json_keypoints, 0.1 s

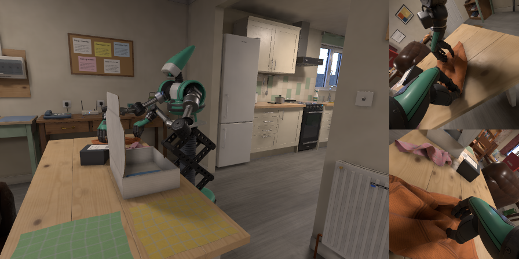R 578 42 821, -1 -1 -100, 35 94 -1, 35, tips 15 22 124, 21 72 125, 4 72 125, -13 73 122, -28 75 109. L 384 52 836, 10 -1 -100, -100 0 -10, 0, tips 15 -41 124, 21 -47 124, 9 -52 127, -13 -47 122, -27 -49 109. Base. Camera 721 1510 1205, -46 -86 -21, -88 46 3
{"right": {"points": [578.5, 43.0, 941.3, 568.2, 16.2, 821.5, 587.4, 68.0, 821.1], "thumb": [14.9, 21.9, 123.9], "index": [20.9, 72.3, 125.0], "middle": [4.1, 72.0, 125.4], "ring": [-12.6, 72.9, 121.8], "little": [-27.5, 74.8, 109.2]}, "left": {"points": [372.3, 53.0, 955.7, 374.3, 52.3, 835.3, 394.2, 52.3, 837.3], "thumb": [15.0, -40.8, 124.3], "index": [21.3, -46.6, 124.4], "middle": [8.5, -52.0, 126.8], "ring": [-12.7, -46.8, 121.6], "little": [-27.2, -49.2, 108.7]}, "base": [0.0, 0.0, 0.000]}

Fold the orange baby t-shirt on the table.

{"right": {"points": [577.8, 42.0, 940.9, 567.8, 16.1, 821.1, 586.4, 66.1, 820.7], "thumb": [14.9, 23.9, 124.9], "index": [20.9, 71.3, 126.0], "middle": [4.1, 69.0, 125.4], "ring": [-12.6, 69.9, 121.8], "little": [-27.5, 71.8, 109.2]}, "left": {"points": [372.4, 53.0, 955.7, 374.4, 52.4, 835.3, 394.3, 52.4, 837.3], "thumb": [20.4, -78.1, 102.9], "index": [18.6, -29.0, 114.4], "middle": [4.6, -38.2, 119.0], "ring": [-12.6, -46.8, 121.1], "little": [-27.1, -49.1, 108.8]}, "base": [0.2, 0.0, 0.000]}
